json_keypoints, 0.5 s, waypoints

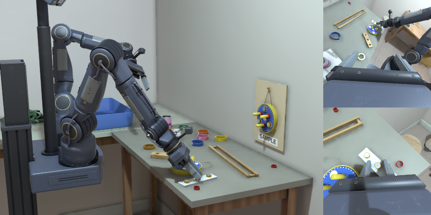R 436 -477 28, 58 -32 -74, -48 -88 0, 36. L 371 37 289, 2 -80 -60, -86 -33 40, 110. Base. Camera -172 -1765 579, 34 92 -21, 94 -35 -1
{"right": {"points": [365.6, -438.7, 117.5, 449.1, -452.8, 28.1, 422.2, -501.9, 28.3]}, "left": {"points": [368.4, 133.0, 360.8, 315.4, 15.9, 315.0, 426.6, 58.2, 262.6]}, "base": [0.0, 0.0, 0.000]}

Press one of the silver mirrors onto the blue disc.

{"right": {"points": [364.4, -439.0, 115.4, 439.9, -468.4, 26.3, 430.3, -485.9, 26.2]}, "left": {"points": [368.5, 133.1, 360.7, 315.5, 16.0, 314.8, 426.7, 58.3, 262.5]}}
